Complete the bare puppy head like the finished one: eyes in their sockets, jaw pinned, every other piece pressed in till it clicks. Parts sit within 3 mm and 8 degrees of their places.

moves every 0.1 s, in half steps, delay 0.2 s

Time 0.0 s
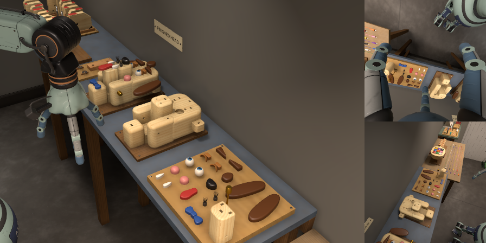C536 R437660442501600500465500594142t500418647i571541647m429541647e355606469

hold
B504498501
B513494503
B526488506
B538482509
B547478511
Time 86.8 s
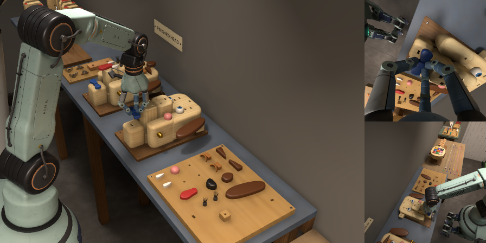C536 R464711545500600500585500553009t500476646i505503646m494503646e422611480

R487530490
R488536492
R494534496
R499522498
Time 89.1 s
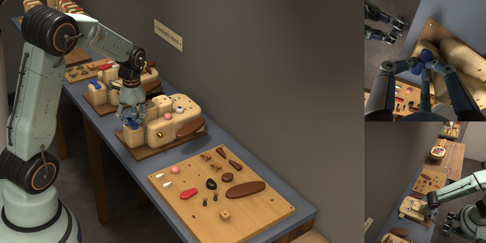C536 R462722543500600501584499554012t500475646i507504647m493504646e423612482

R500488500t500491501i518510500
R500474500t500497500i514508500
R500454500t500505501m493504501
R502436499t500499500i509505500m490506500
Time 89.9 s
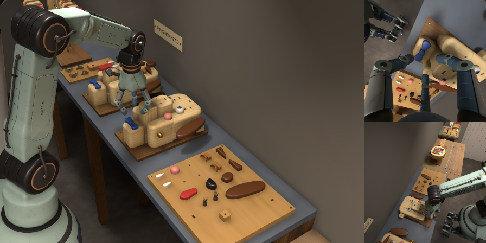C536 R464706542500600502583499556059t500461647i532518646m468519646e419610476

R570462450500466500500
R574474445498464501500
R578486444497462499500
R579494446499462498500
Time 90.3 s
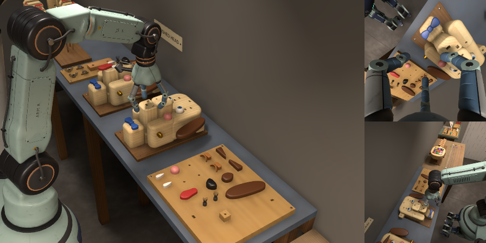C536 R477696532500600502568498573071t500456647i538522646m462522646e418609472

R580500443499462498500
R578508444499462498500
R578514444499462498500
R578518444499464498500
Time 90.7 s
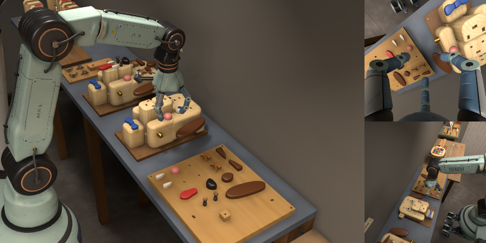C536 R494694519500600502544498590071t500456647i538522646m462522646e423610473

R576524445499462498500
R576528445499462498500
R575532447499462498500
R571534449498462496500
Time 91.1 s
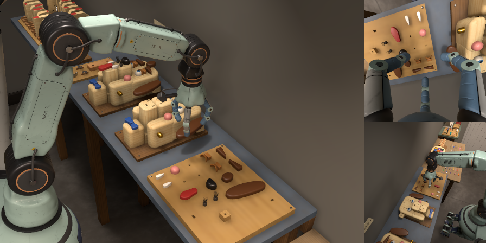C536 R511699506500600502516498599071t500456647i538522646m462522646e433613474

R571538449498462496500
R571542449499462498500
R570548450499462498500
R566550451499464498500
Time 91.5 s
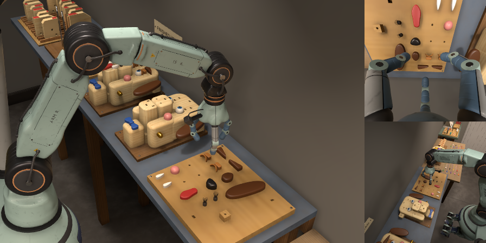C536 R527706494500600501487499599071t500456647i538522646m462522646e445619474

R563558455499464498500
R558564459499466498500
R545568469499476498500
R530564478499488498500
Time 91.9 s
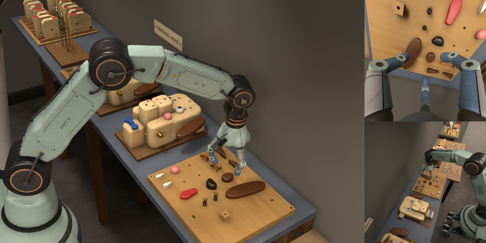C536 R541718484500600501461499592071t500456647i538522646m462522646e458628472

R513550490499494498500
R502532499
R498514501
hold
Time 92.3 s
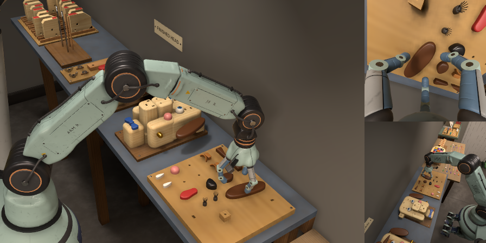C536 R547731479500600501452499588071t500456647i538522646m462522646e467636471

R500500500
hold
R500502500
R500510500
R498522501
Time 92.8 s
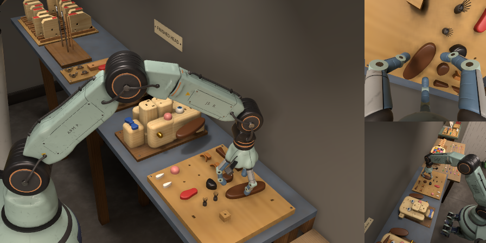C536 R547732480501600501452500588071t500456647i538522646m462522646e467636471

R498530501
R498532501498502501500t500505500i496498500m504498500
R500526500
R500516500500500500500t500505500m504497500
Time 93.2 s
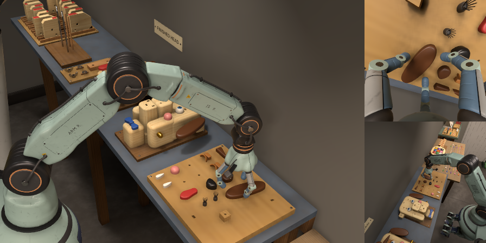C536 R547736480501600501452500588071t500456647i538522646m462522646e468637471

Rt500505500i496498500m504497500
Rt500505500
Rt500505500i496498500m504498500
Rt500501499i496498500m500500501
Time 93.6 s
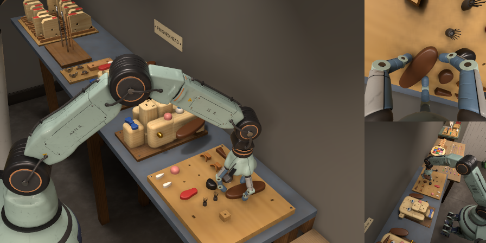C536 R547739480501600500453500588063t500461647i534520646m465520646e470638471

Ri496498500
Rt500502499i500499500m501499500
Rt500508498i494496498m508496498
Rt500514497i488493496m515492496
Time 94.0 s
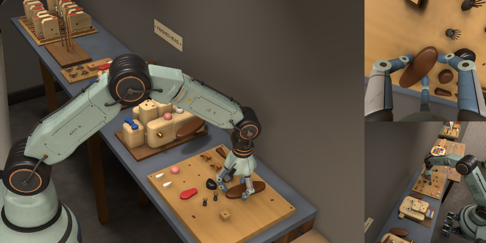C536 R547739480501600500453500588059t500463646i531518646m466519647e469638471

R497504499t500516496i483490494m519489494
R497502497m516489495
Rt500516495i487489495m511488496
R500504500i490488496m507488497
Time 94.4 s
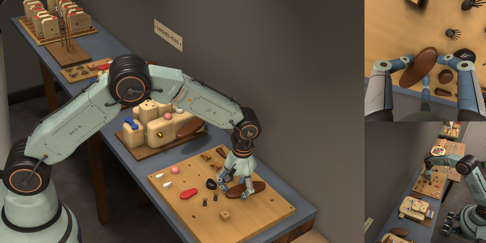C536 R546739480501600500453500588051t500465646i527518645m473519645e469638471

R502504499t500517495i491488496m506487497
R502502499t500515496i492488496
hold
Ri492487496m505486497
R502504499
hold
R502502499
R502494499t500516495i493487496m504486497
R501484497
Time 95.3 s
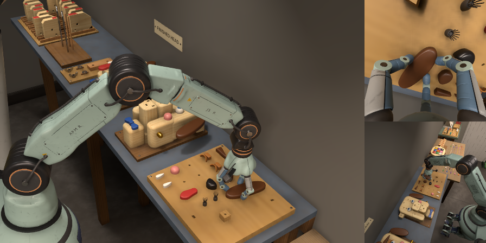C536 R546739480501600500452500588048t500465646i525517645m476518645e469638471

R499468494t500517495i494487496m503486497
R494458485
R484456463497500499500
R472458442i495488497m503487497
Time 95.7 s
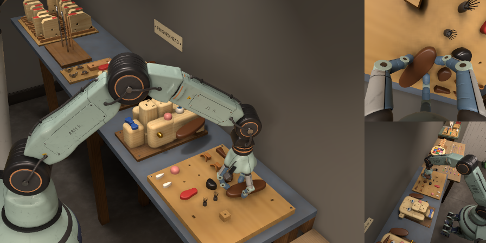C536 R546736479501600500452500588048t500464647i525515645m475517645e468637471

R462472423497500499500
R458492416497500499500
R463512427497500499500i497488497m502488497
R474526446497500499500
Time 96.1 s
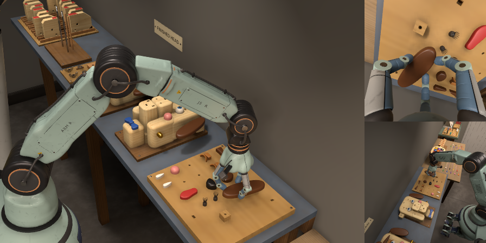C536 R540728468502600499452502588048t500463647i524515645m474516645e461629466

R485528472
R495526489
R499522498497500499500
R498520501495500498500
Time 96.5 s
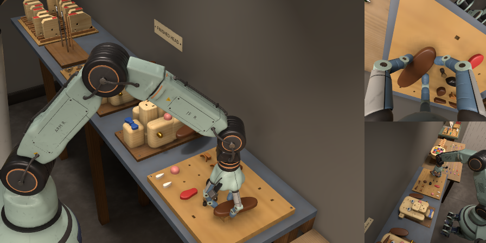C536 R534732455503600498452503588048t500463647i524515645m474515645e458626462

R499516503494500496500
R499516503494500496500
R501518502494500496500
R500518500495500498500
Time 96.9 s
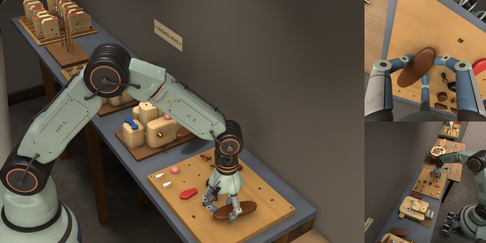C536 R534735455504600495452507588048t500463647i524515644m474515645e459627463

R500516500
Ri489493496m512494496
hold
hold
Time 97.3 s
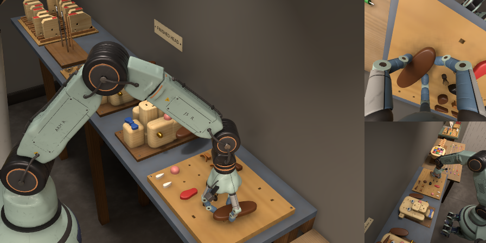C536 R534736455507599491453511587048t500462647i524514644m474515644e458627464

R501504502i491491496m507491497
R499490503
R497470508i492489496m506489497
R492448517
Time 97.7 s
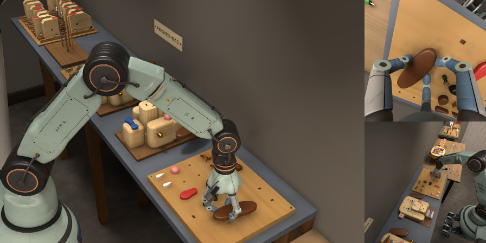C536 R534736455507599491453511587045t500463647i522517644m478517644e458627464

R482438539
R474436560
R467442574i493488496m506488496
R462452582499500503500
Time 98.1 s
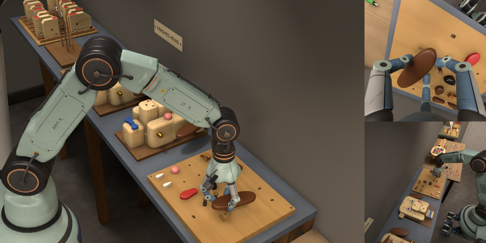C536 R532726459506599491453511588046t500464647i522517644m477517644e453623465

R461458585
R460462588500498504500
R459466590i494487497
R459470590
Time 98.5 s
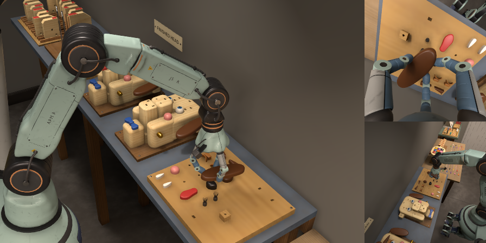C536 R524715477506599490453511587046t500463647i522517644m477516644e443617470

R459474590501500502500
R459474590
R458476593501498502500m505488497
R458480593500498504500
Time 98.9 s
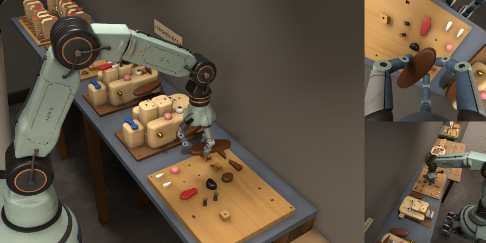C536 R515708497504599490452511587046t500463647i522516645m477516644e438615475

R456482594
R458486593
R458488593
R456488594501498502500i495487496m505488497
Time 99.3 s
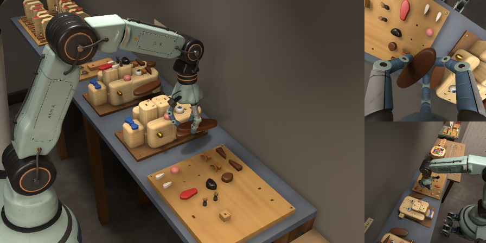C536 R506703518502599489451510587046t500463647i522516645m477516644e435616480

R457490595
R458494593502500504500
R458498593502500504500
R458500593501498502500
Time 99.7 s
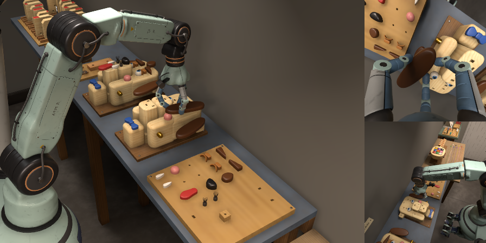C536 R497701539502599489450510586046t500463647i522516645m477516645e435618488

R455504596499498503500i496487496m504488497
R456508594
R458514593
R457520591501500502500
